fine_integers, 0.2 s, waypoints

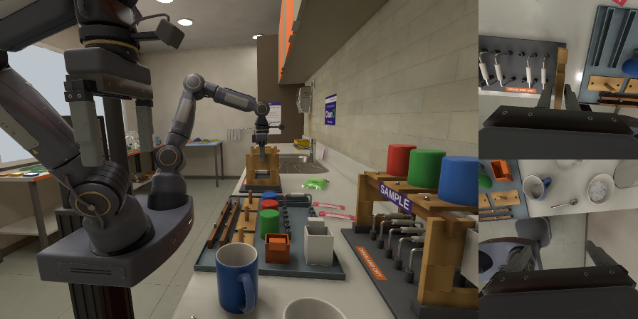R 260 -384 304, 0 0 -100, 0 -100 0, 110. L 435 337 157, 0 0 -100, -1 -100 0, 24. Base. Camera 467 -680 341, -13 98 -18, 99 13 -3
26043,-38394,30379,31413,4,-37,11000,43519,33748,15675,-31405,128,66,2382,0,0,0

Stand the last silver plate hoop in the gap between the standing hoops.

26031,-38399,30389,31407,5,-36,11000,43500,33667,20215,-31406,133,48,2383,4,2,0
